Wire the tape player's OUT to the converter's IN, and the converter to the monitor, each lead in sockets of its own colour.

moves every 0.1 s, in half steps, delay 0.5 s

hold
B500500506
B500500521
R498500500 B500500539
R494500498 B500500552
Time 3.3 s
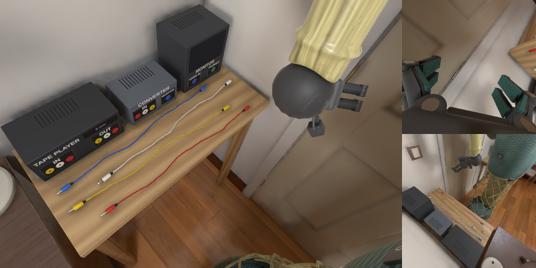C557 R580599346561556555422536551112e560449338

B500500556
B500500551
B500500539
B500500521
hold
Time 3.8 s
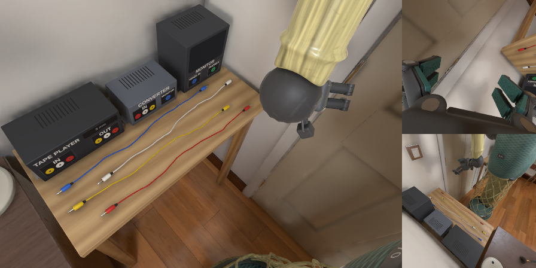C557 R564599345554556563416536541112e548449335

R504500502
hold
hold
hold
R494504506498496498500
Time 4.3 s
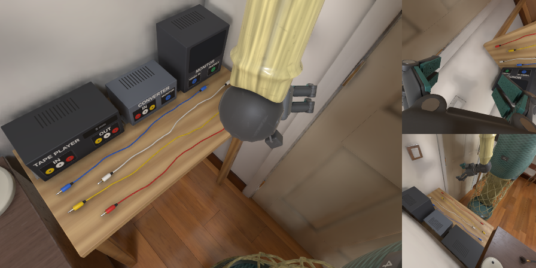C557 R552599342548556567412536532112e534450330

R487508517494492498500
R477514531488484495500
R470518541484476493500
R470520543484472493500
R474518541484472493500
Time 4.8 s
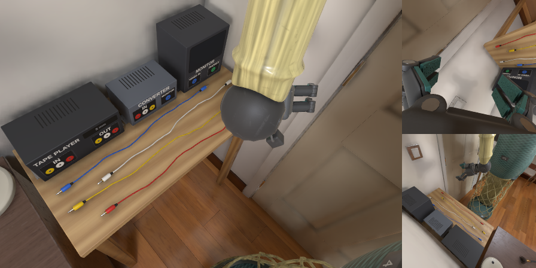C557 R552600343547557568412537530112e534450330

R478516535484472493500
R480514533484472493500
R483512531484472493500
R485510531484472493500
R489508529486472493500
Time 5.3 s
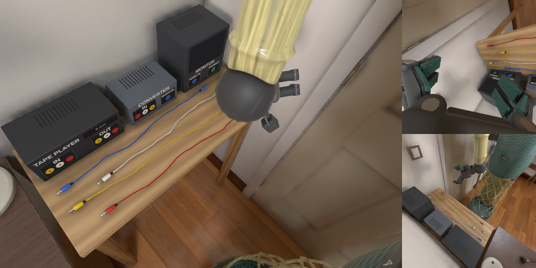C557 R544605354536564568411546504112e539450337

R491506524486470491500
R493506522486470491500
R495504520486470493500
R497502520488470493500
R499502518488470491460
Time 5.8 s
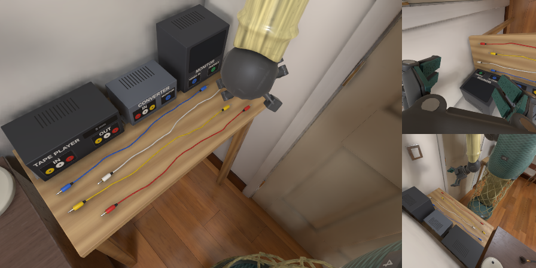C557 R541608362525571566417550476112e547449343

R499502516488470491460
R499500516488472493460
R501498516488470493460
R503498514490470490474
R505496512490470490500
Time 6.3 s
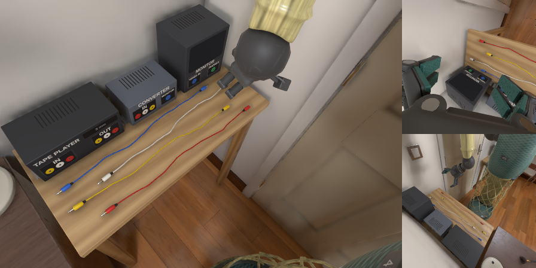C557 R539609368512579560435552445104e555447347

R503494512490470490500e522482493
R505494512490470490500e520482491
R507494512490468490500e518484491
R508494510490470492500e518482491
R508492508492470492500e516484489
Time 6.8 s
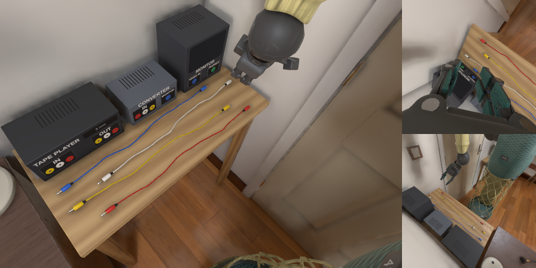C557 R540609372503585553458549424044e562443348

R506492508492470490500e513484485
R508490510492468490500e511482483
R508488508492470492500
R510488508492470492500
R510488508492470490500
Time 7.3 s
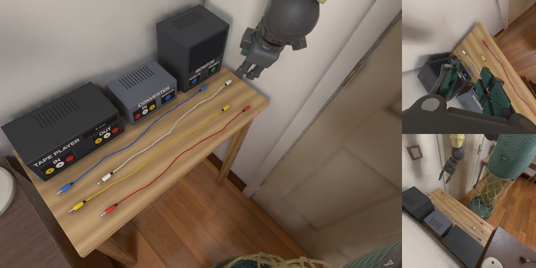C557 R542607375496589545486544411044e567438345

R512486505492470490500
R512484505492470490500
R512484507492470490500
R512482507492470490500
R514482505492468490500
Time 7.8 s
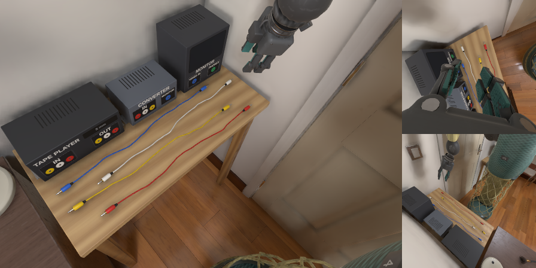C557 R545604377491593535517536408044e570433340

R514480503492468490500
R516478505492470490500
R516478505492472490500
R514480505492474490500
R512484503494480492500
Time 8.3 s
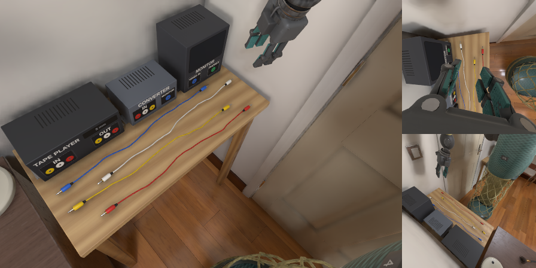C557 R548600379491597524546526415044e570429334

R508490502496488494500
R504494500498494496500
hold
R498500500
hold
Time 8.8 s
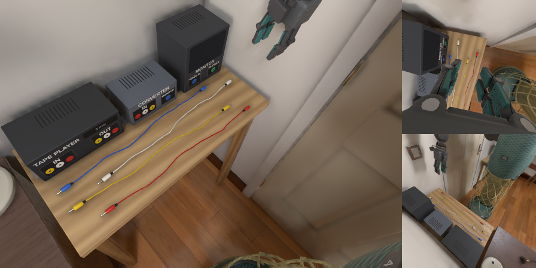C557 R552595380493598516565516426044e570426329

hold
hold
hold
R498500498
hold
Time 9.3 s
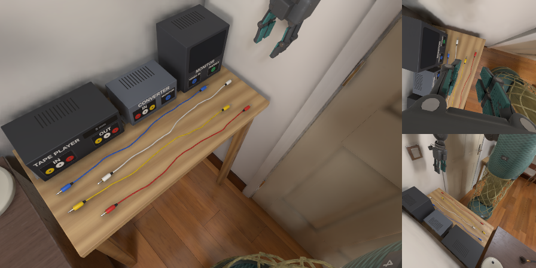C557 R553594380494599515567515428044e569426328

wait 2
R500502498
R500508498e504508502
R500518500e504520500
R500528500e502530498
R500538500e500538500
R500546500e500544504
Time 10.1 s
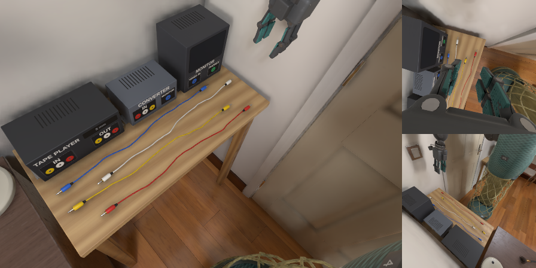C557 R552594380494599515567515428044e568426328

R500552500e498550510
R500548500e500544506
R500544498e500542502
R500538498e500540496
R500540498e500540500
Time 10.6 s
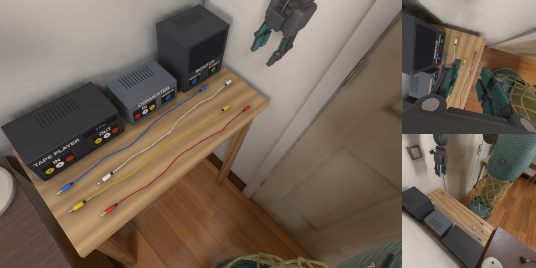C557 R552604380494599515567515428044e569435329

R498540500e500540500
R500540500e500540500
R500538500e502538498
R500540498e502540500
R500538500e500540498
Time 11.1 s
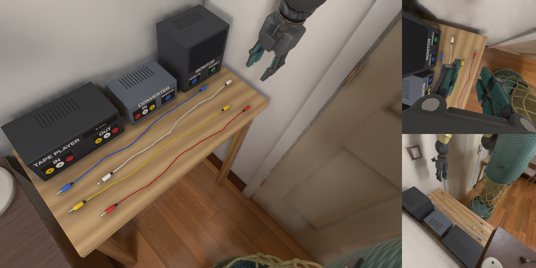C557 R552616380494599515567515428044e569447330

R500540500e500540498
R500540500e500540498
R500540498e500540498
R500540498e500542500
R498540500e500540498
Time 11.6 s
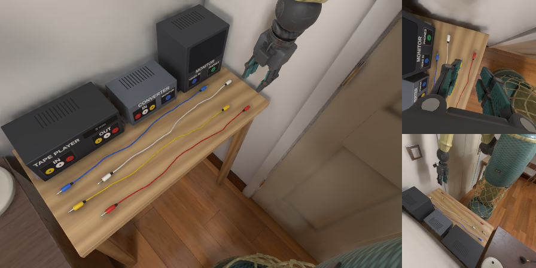C557 R552627380494599515567515428044e569458330

R500540500e500542500
R500540500e500542500
R500540500e500540500
R500538498e500540496
R500530498e501534488
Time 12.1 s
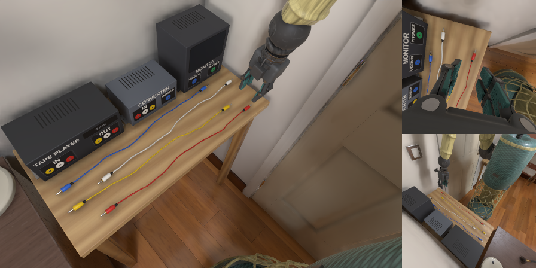C557 R552638380494599515567515428044e569469329

R500520500e502524490
R500510500e500512496
Re500504500
hold
hold
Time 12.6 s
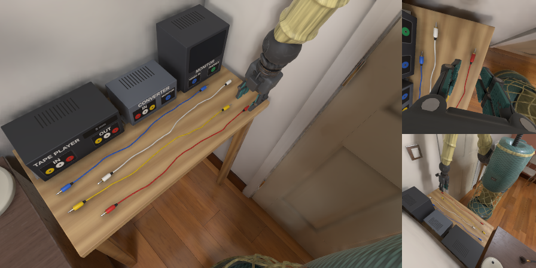C557 R552649380494599515567515428044e569480328

R500502500500500500482
R498510500498500498500
R498520502494500496500
R498538506488498495500
R498550508484498493500
R498552508486498493500
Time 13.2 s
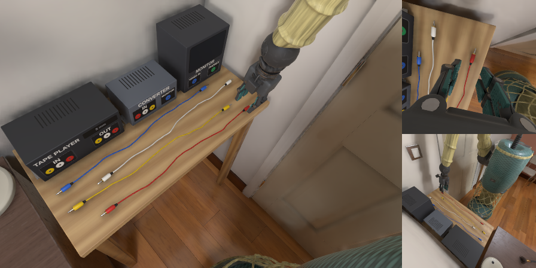C557 R552650380494599515567515428044e569482328

R498546504490498492500
R498534500494500496500
R498524500
R500516500
R502510500
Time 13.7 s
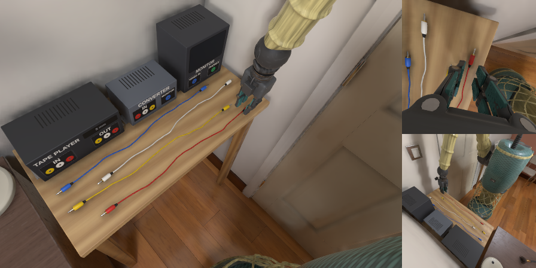C557 R552659382499600505569504427026e561491336

R500512500500500500490
R500512500500500498490
R500512500502500498490
R500510500502500498492
R500510500502500500492
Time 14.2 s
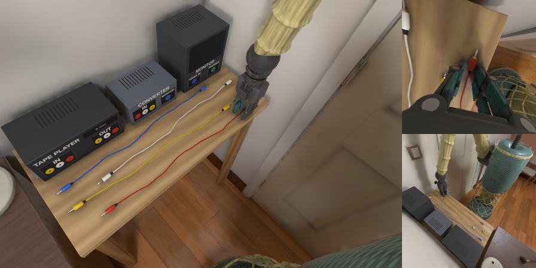C557 R552665382501600501569500427026e559495341

R500510500502500500494
R500510500502500498495
R500510500500500498495
hold
hold
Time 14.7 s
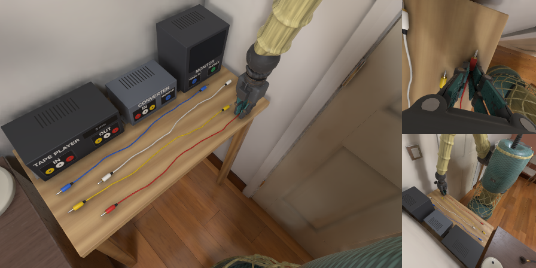C557 R552666382501600500569500428010e559495341

hold
hold
R500500500
R498490500502498500500
R490468496506494502500
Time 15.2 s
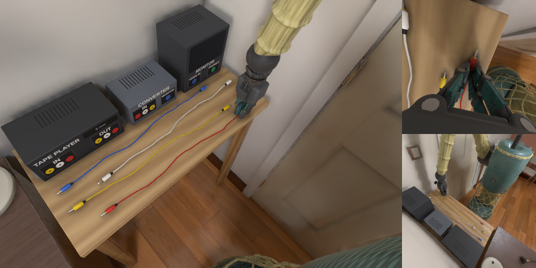C557 R552666382501600500569499428010e559495341

R482448491510488506500
R471442483514480507500
R463446482516474509500
R457458480518474509500
R455468480518472509500
R453480476516470509500
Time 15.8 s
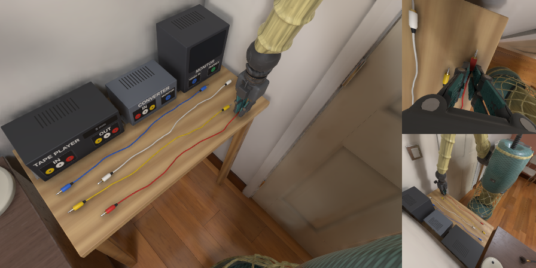C557 R550660381499600504572503431010e560490335

R451488476514470507500
R451496476512468505500
R449498474510466502500
R447500472508466500500
R445500473508466498500
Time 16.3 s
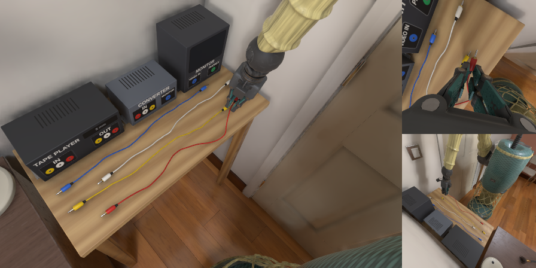C557 R537649375487597520588521457010e567481325

R447500472506466496500
R447500472506466496500
R447500472506466496500
R447500472504466496500
R447500472504466496500
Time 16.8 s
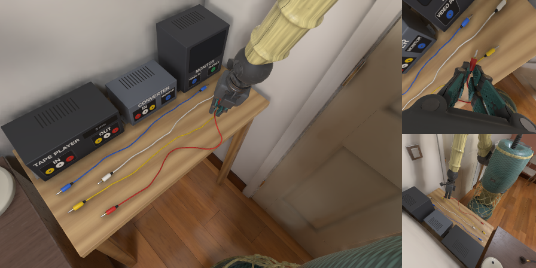C557 R524649369480595523596523485010e563481322

R447500472506466496500
R447500472504466494500
R447500472502466490500
R451502474497468488500
R455504476495470486500
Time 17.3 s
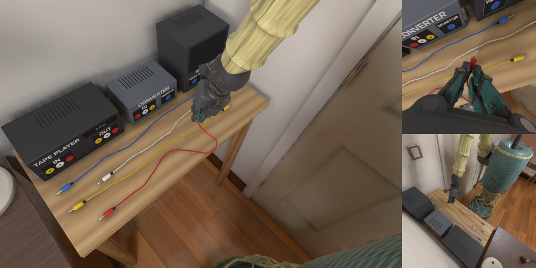C557 R508649361477595521596518521010e556483317

R457508476493472484500
R457514476491472480500
R459522478489474480500
R461526480489474480500
R465528488491478484500
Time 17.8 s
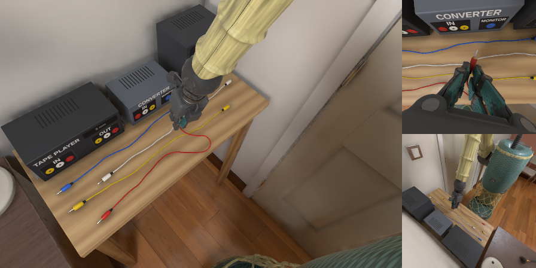C557 R494649354483598514586508550010e549485313

R472528493493484488500
R480524501496492494500
R486516507498498498500
R492508506
R496500504
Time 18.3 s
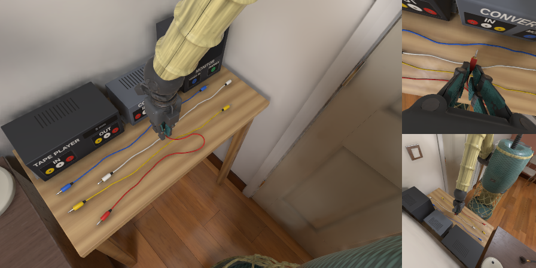C557 R484655349497600503574500567010e539494317

hold
hold
hold
hold
hold
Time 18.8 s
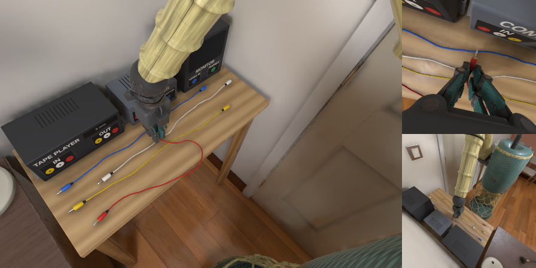C557 R481659350500600501572499570010e535498320

hold
hold
R496500502
R490500508
R485500515500498498500
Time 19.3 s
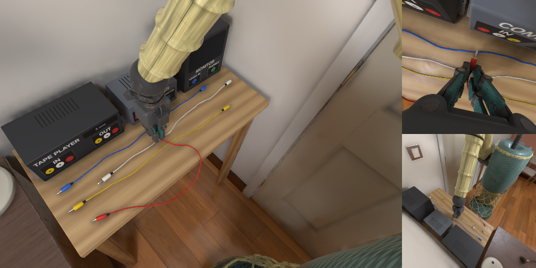C557 R481659350500600501572499570010e535498320

R479500521
R479500521
R481498519
R485498515
R487500513
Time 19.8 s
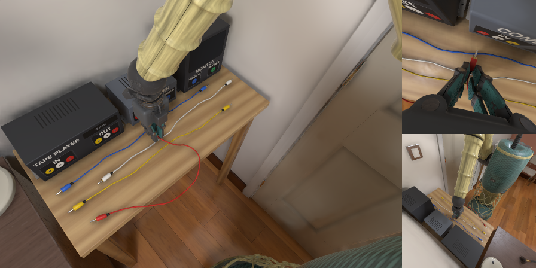C557 R479659352501600501572499570010e535499321

R488500511
R488500511
R487500513
R487500513
R487500513
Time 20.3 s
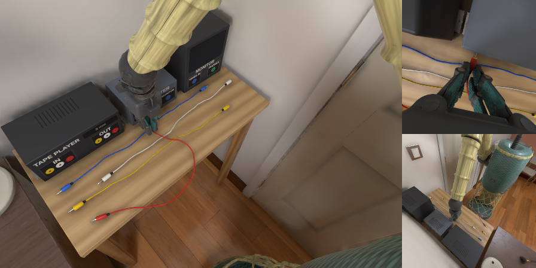C557 R474659357501600501571499570010e533502323

R488500511500500502500
hold
hold
hold
R494500504
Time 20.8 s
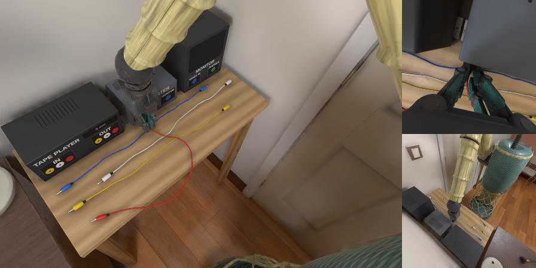C557 R473659359502600500571499570010e532503324

R498500498502500502510
R498500498502500502506
hold
hold
R502496498
